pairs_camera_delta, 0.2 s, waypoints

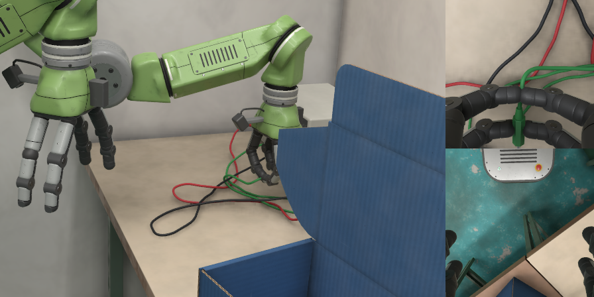R -197 36 955, -5 93 35, 33 -32 89, 126, tips 18 -74 147, 18 74 147, -18 74 147, -18 -74 147. L 89 59 1333, -6 93 36, -49 -34 81, 0, tips 18 6 129, 18 -5 130, -18 -11 129, -18 10 129. Base. Camera 571, 5 -93 -36

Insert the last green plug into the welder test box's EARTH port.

R: position x=+1 y=+0 z=+0 | L: position x=+40 y=+9 z=+11 rotation rx=-0.5 ry=+9.0 rz=+3.1 thumb thumb_x=+0 thumb_y=-17 thumb_z=-13 index index_x=+0 index_y=+28 index_z=-25 middle middle_x=+0 middle_y=+27 middle_z=-21 ring ring_x=+0 ring_y=-27 ring_z=-20 | base forward=+0 left=+0 turn_left=+0.0
